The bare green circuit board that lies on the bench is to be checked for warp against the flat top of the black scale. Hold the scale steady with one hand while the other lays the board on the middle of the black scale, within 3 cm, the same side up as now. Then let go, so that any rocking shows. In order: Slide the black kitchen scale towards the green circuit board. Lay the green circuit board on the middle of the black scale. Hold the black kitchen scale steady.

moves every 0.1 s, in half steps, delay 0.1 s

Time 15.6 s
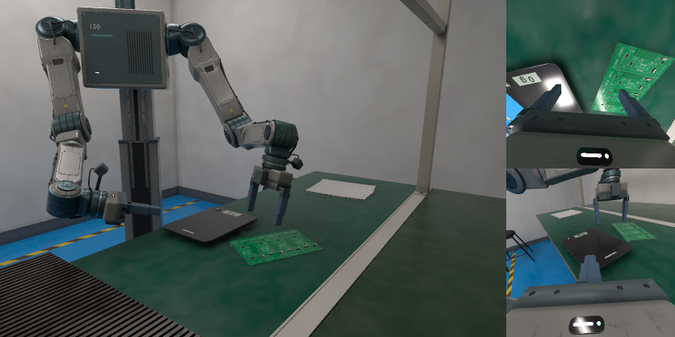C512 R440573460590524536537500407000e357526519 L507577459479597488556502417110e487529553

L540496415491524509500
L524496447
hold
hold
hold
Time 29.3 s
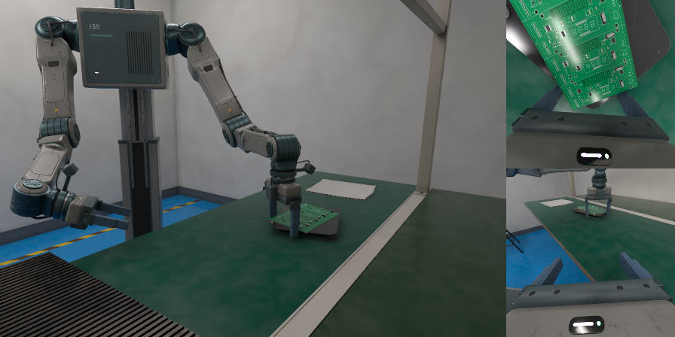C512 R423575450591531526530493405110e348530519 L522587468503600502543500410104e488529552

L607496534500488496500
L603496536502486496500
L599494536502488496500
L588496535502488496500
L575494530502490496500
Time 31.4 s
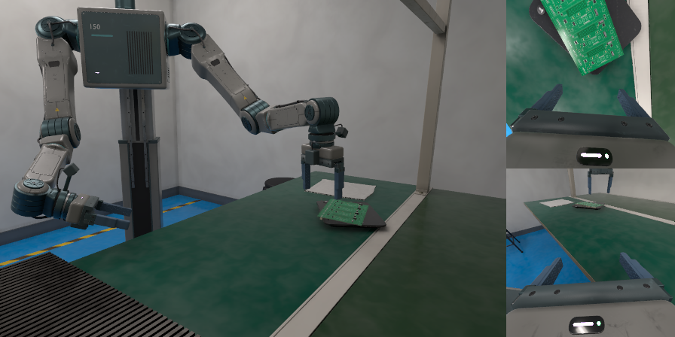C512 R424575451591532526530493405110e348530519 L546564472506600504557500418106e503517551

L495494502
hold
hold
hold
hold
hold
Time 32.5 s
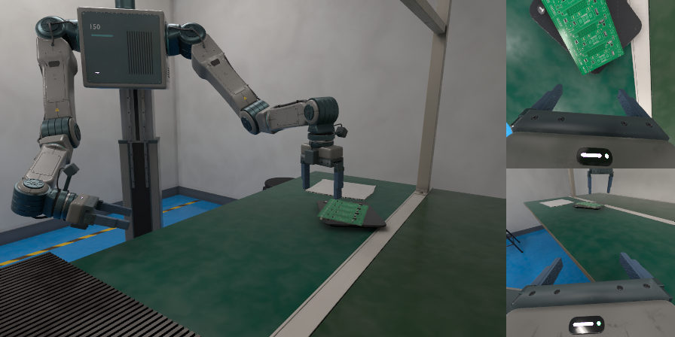C512 R424575451591532526530493405110e348530519 L546563472506600504557500418106e503517551

done
